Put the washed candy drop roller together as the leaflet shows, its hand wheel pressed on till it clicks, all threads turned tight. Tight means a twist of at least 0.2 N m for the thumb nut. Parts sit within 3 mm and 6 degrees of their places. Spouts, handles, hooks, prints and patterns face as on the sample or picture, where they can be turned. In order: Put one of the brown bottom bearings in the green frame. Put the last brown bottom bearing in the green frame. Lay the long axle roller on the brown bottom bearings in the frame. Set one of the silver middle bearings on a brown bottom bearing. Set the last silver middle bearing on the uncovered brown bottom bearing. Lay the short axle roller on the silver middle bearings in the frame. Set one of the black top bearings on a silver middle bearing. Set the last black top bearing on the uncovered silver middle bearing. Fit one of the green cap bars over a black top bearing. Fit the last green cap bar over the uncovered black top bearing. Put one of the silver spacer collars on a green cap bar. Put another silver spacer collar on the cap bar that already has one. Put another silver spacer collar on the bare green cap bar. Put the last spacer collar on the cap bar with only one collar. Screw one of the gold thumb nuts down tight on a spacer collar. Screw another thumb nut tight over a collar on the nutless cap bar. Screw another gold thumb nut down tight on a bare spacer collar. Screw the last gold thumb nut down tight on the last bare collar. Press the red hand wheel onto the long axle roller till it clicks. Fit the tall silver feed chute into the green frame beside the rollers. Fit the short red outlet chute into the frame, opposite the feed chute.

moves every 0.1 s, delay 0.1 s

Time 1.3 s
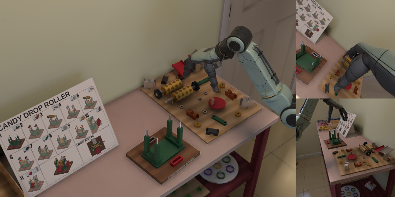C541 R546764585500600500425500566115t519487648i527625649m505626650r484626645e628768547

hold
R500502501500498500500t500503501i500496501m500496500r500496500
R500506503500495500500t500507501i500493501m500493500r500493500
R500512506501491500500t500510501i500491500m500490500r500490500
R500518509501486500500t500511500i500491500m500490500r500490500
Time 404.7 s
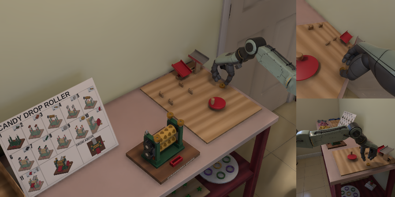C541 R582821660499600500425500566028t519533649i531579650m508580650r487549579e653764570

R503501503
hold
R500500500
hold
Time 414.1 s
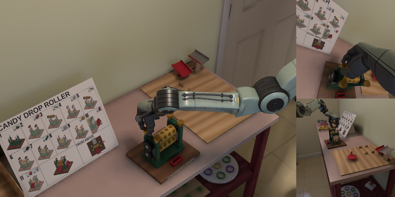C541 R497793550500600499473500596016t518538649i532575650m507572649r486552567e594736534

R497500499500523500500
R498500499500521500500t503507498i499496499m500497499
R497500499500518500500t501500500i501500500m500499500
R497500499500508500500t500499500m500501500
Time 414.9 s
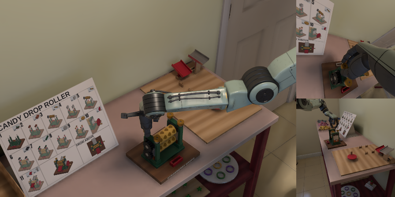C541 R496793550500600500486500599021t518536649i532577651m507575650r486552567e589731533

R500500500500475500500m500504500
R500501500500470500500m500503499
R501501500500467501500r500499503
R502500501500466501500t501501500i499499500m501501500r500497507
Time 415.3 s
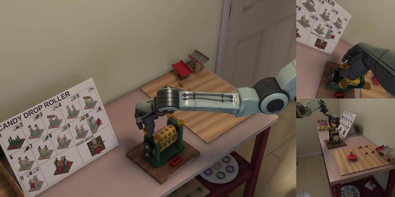C541 R496793549500600500445500583028t519532649i532580651m507579649r487551568e602744537

R501500502500466500500r500497508
R500501501500466500500r500498507
R500501501499467501500r500500505
R500501501499468501500r500500504
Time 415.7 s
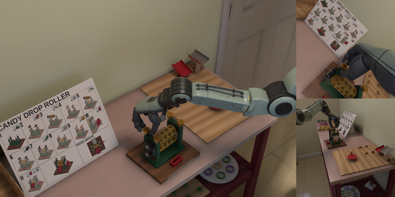C541 R496793550500600500410500544027t519533649i531579651m508579650r487548577e610750543

R500500501499469500500
R501500501499470500500
R500500501499470500500
R500500501499470500500
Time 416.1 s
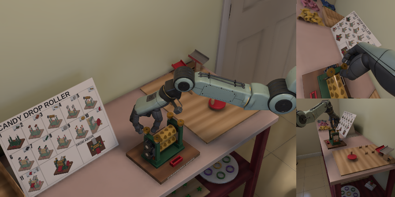C541 R496793550500600500400500498027t519533649i531579651m508579650r487548580e611751549

R499500501499470500500
R500501501499469500500
R500500501499468500500
R500500500499467499500
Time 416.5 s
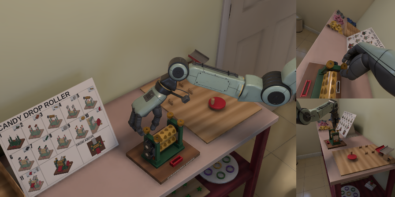C541 R496794550499600500412499452027t519533649i531579651m508579650r487548580e605746555

R499500500500466499500
R500500501500467500500
R500499501499471500500
R500499500499476499500
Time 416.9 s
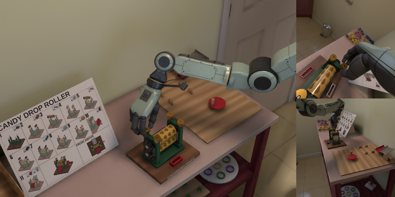C541 R496794551499600500446499416027t519533649i531579651m508579650r487548580e593734561

R500499500500479499500t500503500i500495499m500498500
R500500500500482500500t500505500i500493499m500496500
R500500500500485500500t500505500m500496500
R500499501500492500500t500500499i499500500m500496500
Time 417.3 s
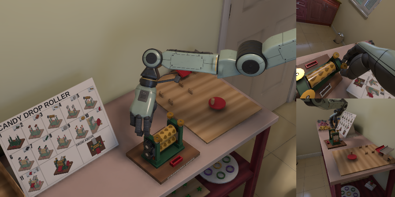C541 R496794550500600500472500404020t519536649i531575650m508576650r487548580e582719564

Rt501509498i499495499m500497499r500500499
Rt502524492i498488496m500491496r500500497
Rt504534487i497482493m499486493r500500496
R500500500500502500500t503525491i498485495m499490495
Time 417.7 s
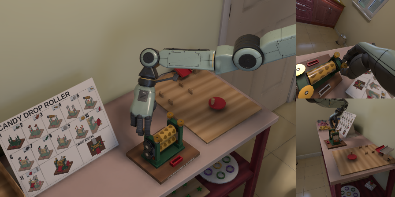C541 R496794551500600500473500404016t519539648i531575650m508574649r487548577e581717564

R500499500500507499500m500490496r500500497
R501499500500512499500t503523492m500492497r500500497
R501500499500517500500r500500497
R501500499501521500500r500501497
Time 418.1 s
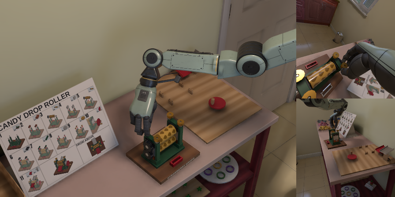C541 R496794551500600500457500410016t519539648i532575650m507573649r487548573e588727563

R501499499500523500500r500501497
R501499499500527500500t504524491i496485495m500491496r500501497
R501500499500532500500t505526491i496484495m500490496r500501497
R501499499500534501500
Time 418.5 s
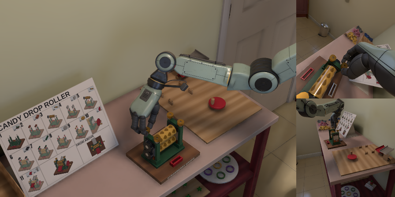C541 R496794551501600499423500436016t518539648i531575650m507573649r487550569e600742558

R501499499501534501500t505525491r500501498
R500500499501533500500t505524492i497485495m500491497r500502499
R500500498501532500500t505522493i497485495m500492497
R500500498501531500500t505521493i497486495m500493497
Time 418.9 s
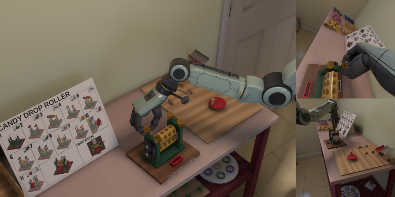C541 R496794550500600500402500482016t518539648i531575650m507573649r487552567e610750552

R500500499500531500500t504519493i498487495
R500500499500531500500t504518494i498488496m501494498
R499500498501531500500t504519494
R499499498501531499500t504523492i497486495m500493497
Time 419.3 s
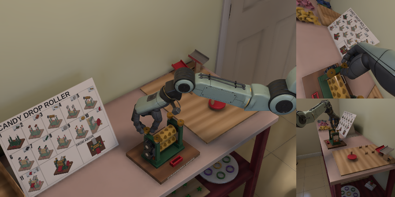C541 R497794550500600499404500529016t519538648i532575650m508573649r487552567e612751546

R499499498501532499500
R499500498501533499500
R499499498501534500500t505523492m500492497
R499499498501535499500
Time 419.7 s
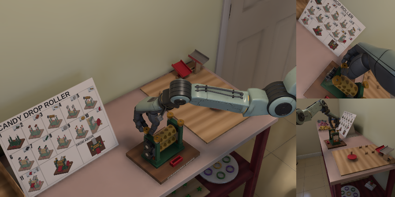C541 R497794550499600499431500572016t518539648i531574650m507573649r487552567e606747539

R498499499501535499500t506524492i497485495
R498499499501535499500
R498499499500531499500
R498499499500525499500
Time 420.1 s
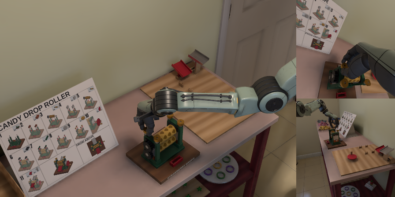C541 R496794550499600499476500597016t518539648i531574650m507573649r487552567e593735534

R498499499500522499500t505520494i498488496m500493497
R498499499500520499500t502508498i499495499m500497499
R498499499500517499500t500499500i500501500m500501500
R498499499500506499500
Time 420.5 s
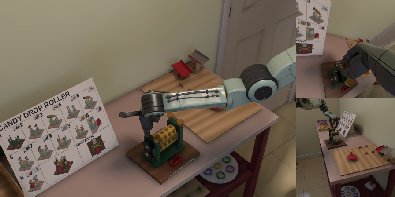C541 R496794550500600500507500600018t517538648i532575650m507574649r487552567e582720532

R499499500500493499500i500501500
R500500500500484500500t501499500i500501500m500500499
R500500500500479500500t501498500i500502500m500501500
R501500500500477500500t501497500i500503500m500502500
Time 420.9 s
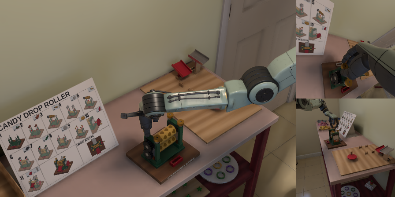C541 R496793550500600500487500599022t518536648i532577650m507577649r487552567e589730533

R501500500500474500500m500502500
R501501500500470500500t500499500
R501501501500468500500r500499502
R501500501500466500500m500499500
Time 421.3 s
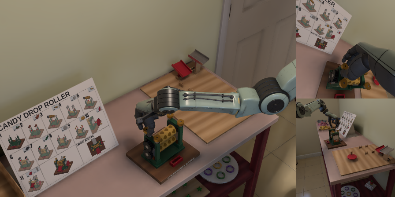C541 R496793550500600500445500583026t518534648i532579650m507578649r487552568e601743537

R501500501500466500500m501500500r500498505
R501501501500466500500t501500500i499500500r500498507
R500501501499466501500r500498508
R500501501499468501500r500499506
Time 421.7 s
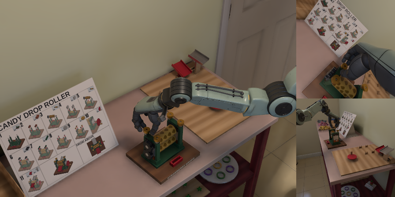C541 R496793550500600501410500544026t519534648i531579650m508578649r487549576e610750543

R500500501499469500500m500501500
R500500501499469500500r500500502
R500500501499469500500
R500501501499469500500
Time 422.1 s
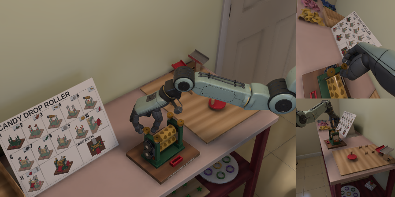C541 R496793550500600501400500497026t519534648i531579650m508579649r487549579e611751549

R499501501499468500500
R500500501499468499500
R500500501499468499500
R499500500499466499500
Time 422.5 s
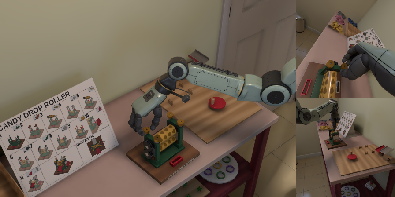C541 R496793550500600500413500450026t519534648i531579650m508579649r487549580e604746556

R499500500499465499500
R500500501499468500500
R500500501500474500500
R500499500500477499500
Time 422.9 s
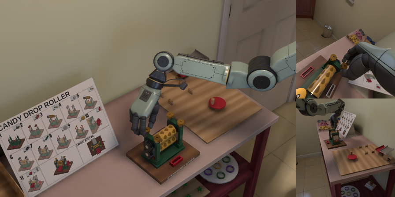C541 R496794551499600500446500416026t519534648i531579650m508579649r487549580e592733561

R500499500500479499500t500502500i500496499m500498500
R500499500500483500500t500504500i500494499m500496500
R500500500500487500500t500504500i500495500
R500499501500492499500t500499500i500501500m500496500
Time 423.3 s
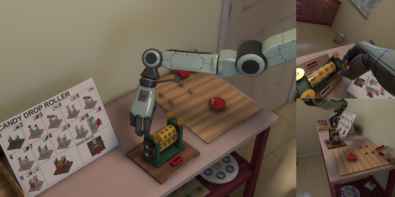C541 R496794550500600500471500404021t519536649i531576650m508576649r487549580e582719563

Rt501507498i499497499m500498499
Rt502522493i498489496m500491496r500500497
R501500500t504534487i498482494m499486493r500500496
Rt503526491i498486496m499489496
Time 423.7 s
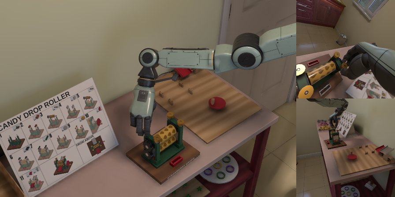C541 R496794551500600500473500404017t520539648i531575650m508574648r487549577e580716564

Ri498486496m500489496r500500497
Rr500500497
Rr500500497
R500500500500504500500r500501497
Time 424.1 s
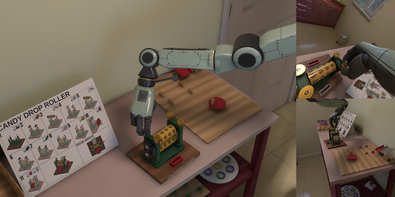C541 R496794551501600500472500404016t520538648i531575650m508573649r487549573e580716564

R500500500500510501500t502523492i498488496m499490496r500501497
R501500500500514501500m499491496r500501497
R501500499500519500500t503526490i497487495m499489495r500501497
R500500499500522500500t503520493i498489496m500491496r500501497
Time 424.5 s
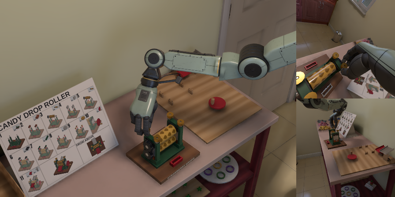C541 R496794551500600500453500412016t518538648i531575650m508574649r487550569e589729562

R501500499500524500500t504521493r500501498
R501500499500529500500t504526491i498487496m499489495r500501499
R501500499500533500500t505530488i497485495m499487494
R501500499500534501500t506532487i497484494m499486493
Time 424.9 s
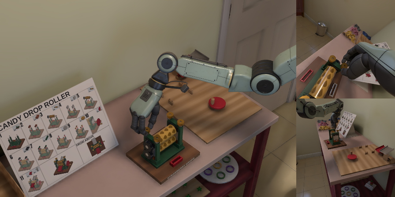C541 R496794550501600500420500440016t518539648i531574650m508574649r487551567e601743557

R500500499500533501500
R500500498500532500500m499486494
R500500498501531500500
R500500498501531500500t505530488m500487494
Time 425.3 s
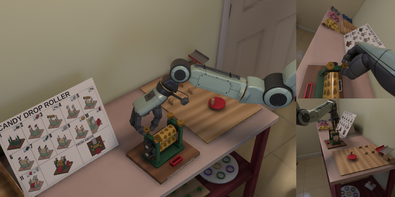C541 R496794550500600499401500485016t519539648i531574649m507573649r487551567e610750551

R500500498501530500500
R499500498501530500500t505529489i497485495m500488495
R499500498500531500500t506528489
R499500498500531500500t506528490i498486495
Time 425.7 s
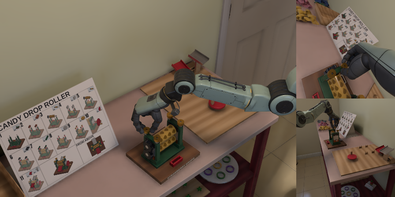C541 R497794550499600499405500532016t518539648i530575650m507574649r487551567e612751545

R499500498501532499500t506527490m500488495
R499500498501533499500t505527490
R499500498501534499500
R499500498501535499500
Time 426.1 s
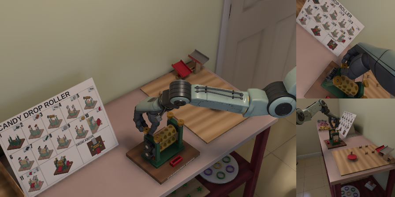C541 R497794550499600499433500575016t519539648i531574650m508574649r487551567e605747539

R498500498501535499500t505526490m499489495
R498500498500533499500
R498500499500529499500
R498500499500525499500
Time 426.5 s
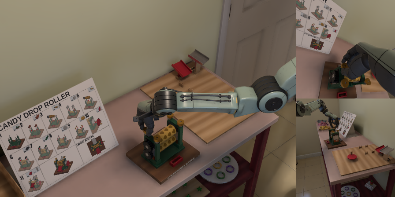C541 R496794550499600499478500597016t518539648i531574649m507574649r487551567e593735534

R498500499500522499500t505521493i498489496m500491496
R498499499500519499500t502507498i499496499m500497499
R499499499500515499500t500499500i500501500m501500500
R499500499500503499500m500501500
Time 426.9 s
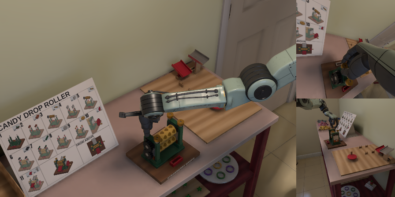C541 R496794550499600500507500600018t517538648i531575650m507575649r487551567e582720532

R499500499500491499500t501500500i500501500
R501500499500483500500t501500500i500501500
R501500500500479500500t501498500i500502500m500501500
R501500500500477500500t500497500i500502500
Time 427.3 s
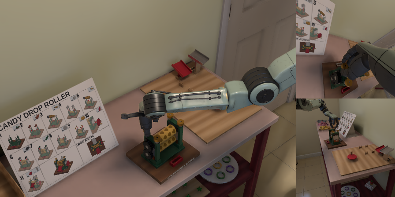C541 R496794549500600500485500599021t518536648i532577650m507577649r487551567e590731533

R500500500500474500500
R501501500500469500500t500499500m500501499
R501500501500467500500i500499500
R501500501500466500500t500501500i500499500m500500499
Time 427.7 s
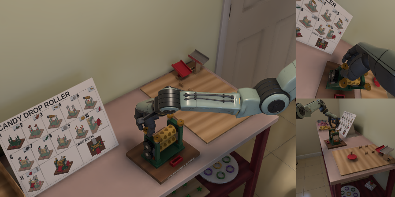C541 R496794549500600500443500582025t518534648i532578650m507578649r487551567e602744537

R501500501500465500500t501500500r500499502
R501501501500466501500t501499500i500501500m501500501r500498506
R500501501499468501500r500499506
R500500501499469500500i499501500r500499507
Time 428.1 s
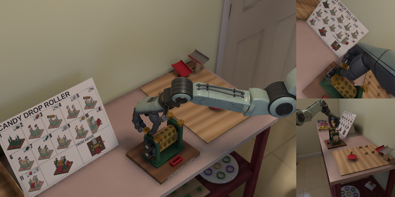C541 R496794550500600500409500542025t519534648i532578650m508579649r487550572e610751543

R500500501499469500500r500499506
R500501501499470500500m500501500r500499505
R500501501500470500500
R500500501500469500500
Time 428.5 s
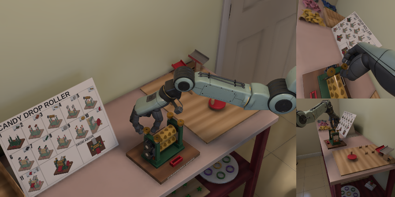C541 R496794550500600501400500496026t519534648i531579650m508579649r487549579e611751549

R499500501499470500500r500500501
R499501501499469499500t500500501
R500501501499467499500
R500500500499466499500
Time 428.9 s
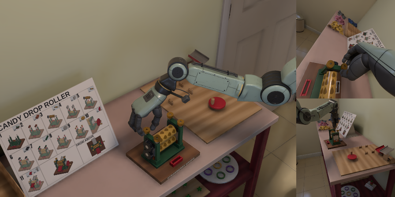C541 R496794550499600501414500450026t519533649i531579650m508579649r487549580e604746556

R500500501499466499500
R500499501499468499500
R500499500500473500500
R500500500500477500500
